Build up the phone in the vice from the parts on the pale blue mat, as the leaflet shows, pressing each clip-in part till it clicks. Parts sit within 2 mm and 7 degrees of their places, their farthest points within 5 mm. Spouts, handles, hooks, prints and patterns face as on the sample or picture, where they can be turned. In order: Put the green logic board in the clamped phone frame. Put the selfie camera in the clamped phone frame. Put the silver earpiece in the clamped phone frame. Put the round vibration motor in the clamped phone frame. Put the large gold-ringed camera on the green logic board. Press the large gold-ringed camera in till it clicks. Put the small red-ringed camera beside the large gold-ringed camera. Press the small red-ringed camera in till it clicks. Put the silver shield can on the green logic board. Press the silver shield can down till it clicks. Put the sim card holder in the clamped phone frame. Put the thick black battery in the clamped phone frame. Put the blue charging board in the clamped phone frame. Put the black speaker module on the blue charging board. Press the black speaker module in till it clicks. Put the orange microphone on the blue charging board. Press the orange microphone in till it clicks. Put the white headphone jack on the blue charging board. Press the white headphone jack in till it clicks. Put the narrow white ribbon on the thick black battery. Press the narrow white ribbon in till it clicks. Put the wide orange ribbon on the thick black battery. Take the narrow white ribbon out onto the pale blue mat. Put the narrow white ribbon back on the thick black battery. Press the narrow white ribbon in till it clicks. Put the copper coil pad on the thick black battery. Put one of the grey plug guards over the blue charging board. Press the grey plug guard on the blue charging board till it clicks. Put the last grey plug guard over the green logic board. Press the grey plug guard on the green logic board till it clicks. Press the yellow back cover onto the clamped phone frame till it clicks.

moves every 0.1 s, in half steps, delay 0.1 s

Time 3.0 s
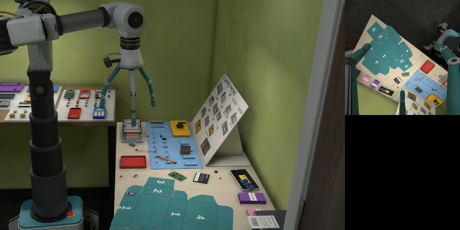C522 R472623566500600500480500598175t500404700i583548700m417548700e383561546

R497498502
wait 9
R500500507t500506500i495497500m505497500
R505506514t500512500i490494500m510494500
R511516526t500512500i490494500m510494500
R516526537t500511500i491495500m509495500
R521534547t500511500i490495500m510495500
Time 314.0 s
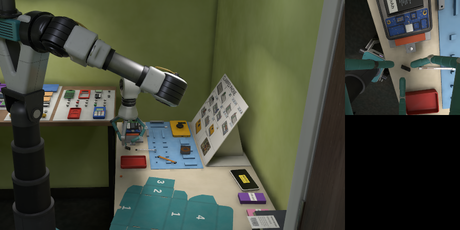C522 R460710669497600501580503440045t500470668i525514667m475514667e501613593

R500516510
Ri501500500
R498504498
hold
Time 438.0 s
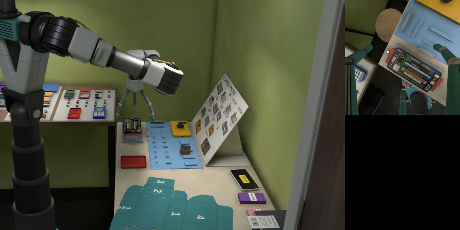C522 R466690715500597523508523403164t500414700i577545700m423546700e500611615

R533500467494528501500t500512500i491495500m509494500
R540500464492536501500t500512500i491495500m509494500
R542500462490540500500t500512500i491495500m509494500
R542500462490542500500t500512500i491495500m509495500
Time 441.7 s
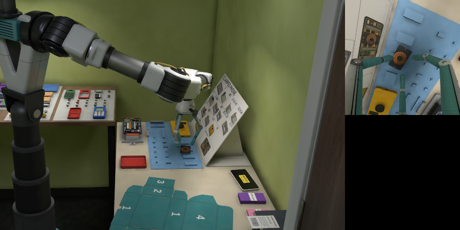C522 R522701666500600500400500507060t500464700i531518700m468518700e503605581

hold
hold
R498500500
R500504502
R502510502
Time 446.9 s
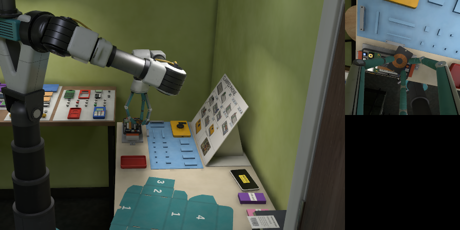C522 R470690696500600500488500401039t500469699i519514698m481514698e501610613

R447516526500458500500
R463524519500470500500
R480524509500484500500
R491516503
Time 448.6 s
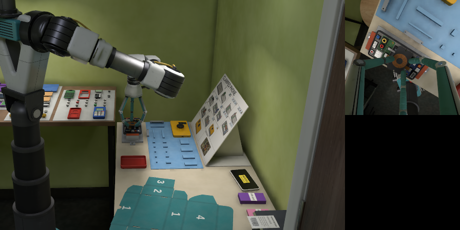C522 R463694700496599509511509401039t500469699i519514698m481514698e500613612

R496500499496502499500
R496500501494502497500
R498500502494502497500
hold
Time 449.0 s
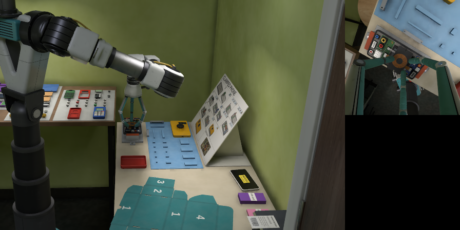C522 R463695700497600506510507401039t500469699i519514698m481514698e499613614

R498498500
hold
R496500499
R496502499
R496504499
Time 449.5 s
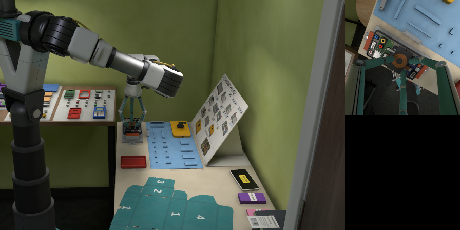C522 R463695700497600506509506401039t500469699i519514698m481514698e499613614

R498504500
hold
hold
hold
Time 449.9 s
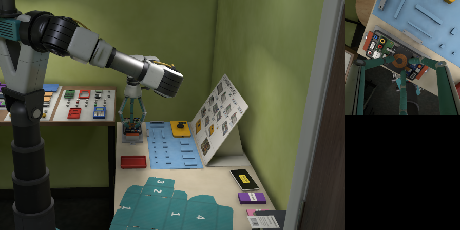C522 R463696700497600506510506401039t500469699i519514698m481514698e499613614

Rt500507499i498496500m501496500
Rt500503499i504499500m496499500
Rt500497500i510503501m490503501
Rt500495500i512504501m488504501
Ri510504501m490504501
Ri507503501m496502501
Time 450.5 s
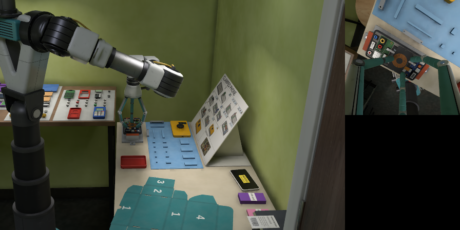C522 R463696700497600506509506401054t500465699i528516698m471517699e499613614

Ri505502501
Ri505502501
hold
Ri503502502
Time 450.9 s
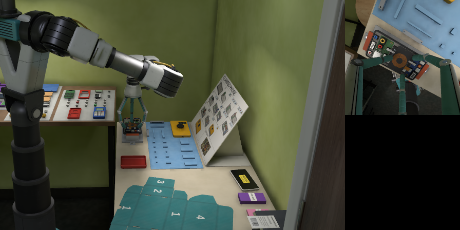C522 R463696700497600506509506401061t500464699i534519699m468518700e499613614

Ri499500501
Ri497499500
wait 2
R496492499i498499499
R496486499i498499499
R498478500
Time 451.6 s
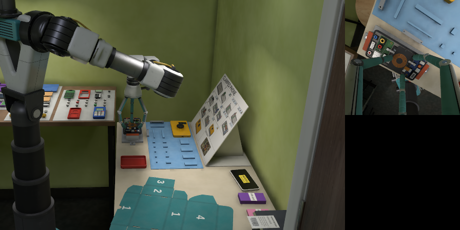C522 R463696700497600506510506401059t500464699i532518699m469518700e499613614

R498472500
R498472500
R498478500
hold
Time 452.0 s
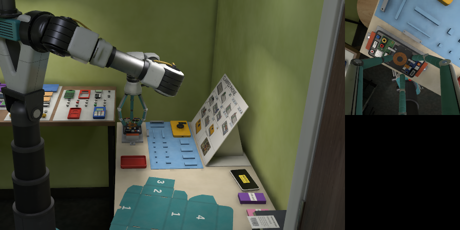C522 R463691700497600506509506401059t500464699i531518699m469518700e500611614

hold
R496496499
hold
hold
R504492501t500497500i503502500m498501500
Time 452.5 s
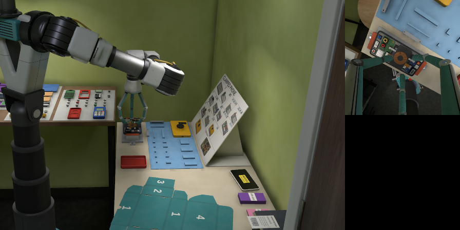C522 R463690700497600506509506401059t500464699i531518699m469518700e500611614

R510488501500502500500t500491500i508505500m493504500
R518488503500514500500t500487500i512507500m489507500
R522492503500526500500
R526496504502538498500
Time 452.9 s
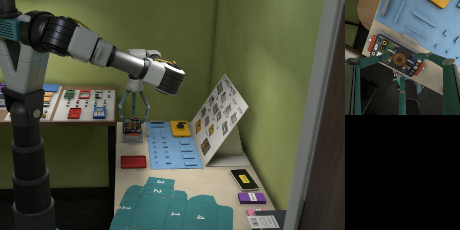C522 R466689700497600506502506400084t500451699i542524699m459524700e500610614

R525498506502544498500m498501500
R525498506502546498500
R523498506502546498500
R523498506502546498500
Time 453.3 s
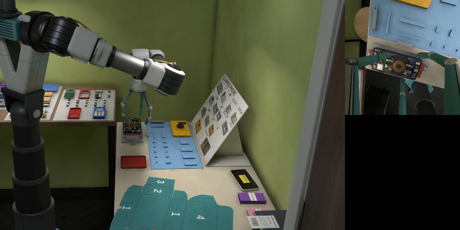C522 R471689702500600508475507404086t500451699i543525699m457525700e500611612

R523498506502546498500
R524500504500546498500
R524500504500548498500
R521502505501548496500
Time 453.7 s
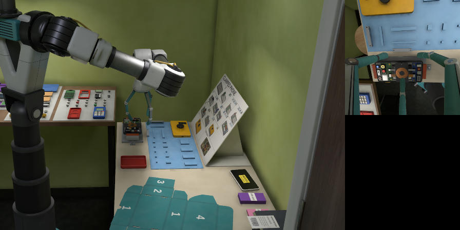C522 R477689702503600508448508415086t500451699i543525699m457525700e500612612

R521504505503546496500
R519506505503546496500
R521508505500546498500
R519512505500546498500
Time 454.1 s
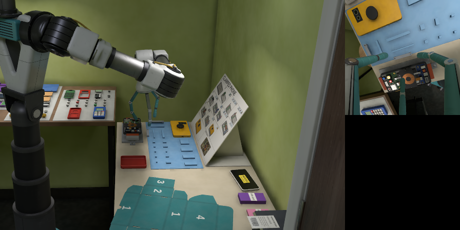C522 R481691703507600507426510434086t500451699i543525699m457525700e500613612

R519514505500546498500
R516518504501546496500
R512520504501546496500
R508522503501546496500
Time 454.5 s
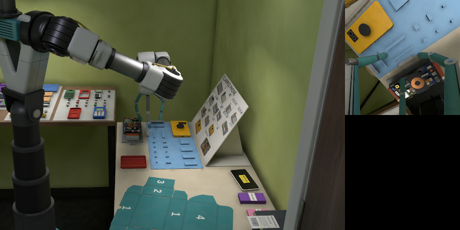C522 R485694704510599505410511458086t500451699i543525699m457525700e498615614

R506524503500546498500
R504524501500546498500
R500524502500544498500
R500524500500532498500
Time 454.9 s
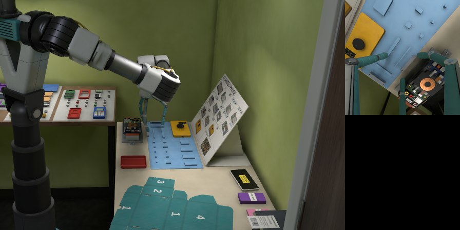C522 R486699704512599502402512485086t500451699i543525699m457525700e496619616

R498522500500518498500
R498514500
hold
hold
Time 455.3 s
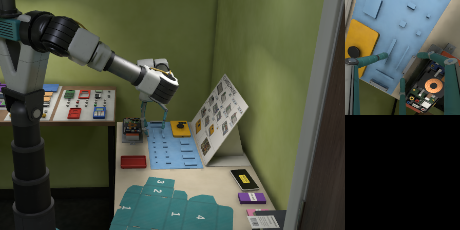C522 R486702704513599501401513493086t500451699i543525699m457525700e495620617

hold
R498500500
R498506500
R498512502
R500518502
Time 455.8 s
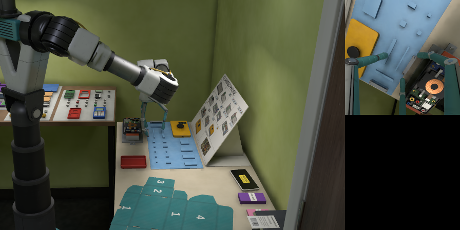C522 R486704705513599501401513493086t500451699i543525699m457525700e494621617

R500516500
R500512500
hold
hold
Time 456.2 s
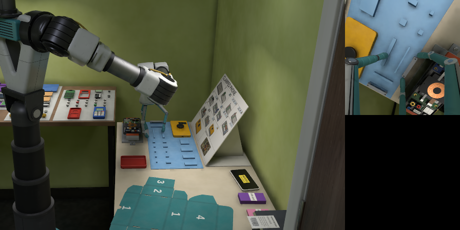C522 R487706705513599501401513493086t500451699i543525699m458525700e494622617

Rm499500500
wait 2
Rt500505500i496498500m504497500
hold
Rt500505500i496498500
Rt500501500m502499500
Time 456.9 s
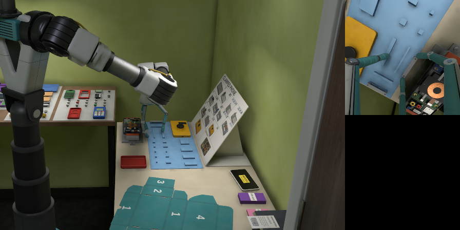C522 R487706705512599501401513493080t500455699i540523699m459524699e494622617

Rt500504500i494497500m506496500
Rt500504500i494497500m507496500
Rt500504500i494497500
Rt500498500i499500500m503499500
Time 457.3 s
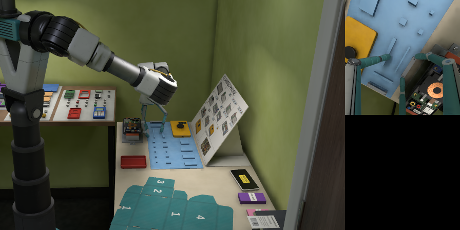C522 R487706705512599501401513493074t500459699i538522699m460522700e494622617

hold
Rm504499500
Ri499500500
Rm505499500
R498494500
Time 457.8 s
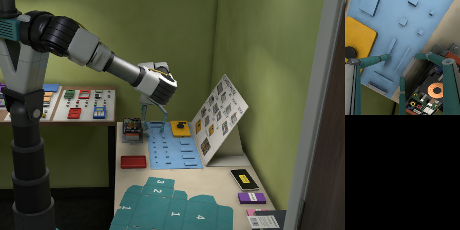C522 R487706705513599501401513493076t500457699i539522699m460522700e494622617

R498486498
R498476500500492498500i497500500m505499499
R496468499500480498500
R494466499500466500500
